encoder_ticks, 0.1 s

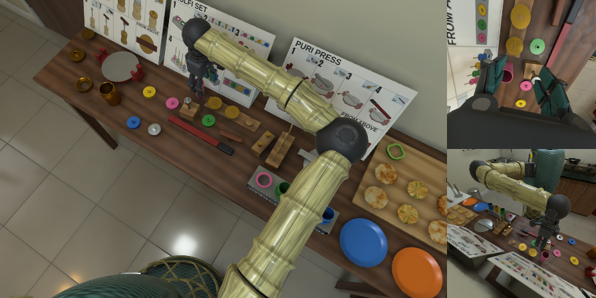R joints 105 40 79 91 -78 -89 -6, 814 -179 170, -2 1 -100, -83 56 2, 64. Torso joints 557. Base. Camera 207 -256 1043, 38 1 -93, -1 -100 -1
3240,2499,2949,3081,1164,1038,1980,64,557,0,0,2048

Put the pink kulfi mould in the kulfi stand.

3219,2450,2949,3003,1151,1051,1950,65,557,0,0,2048
